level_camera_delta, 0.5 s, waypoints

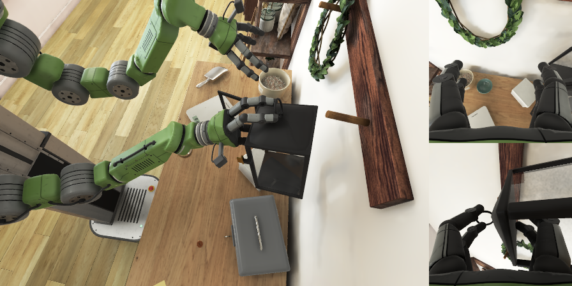R 110 376 245, 90 -42 -8, 42 91 -3, 51, tips 18 -36 147, 18 31 146, -18 35 145, -18 -37 147. L 105 423 504, 84 54 -4, -4 -2 -100, 126, tips 18 74 147, 18 -74 147, -18 -74 147, -18 74 147. Camera 874, -4 89 46, 100 4 0

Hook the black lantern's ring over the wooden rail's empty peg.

R531492495500496501498t500500500i500498500m500494500r500500500 L502532513501495475500t500500500r500500500
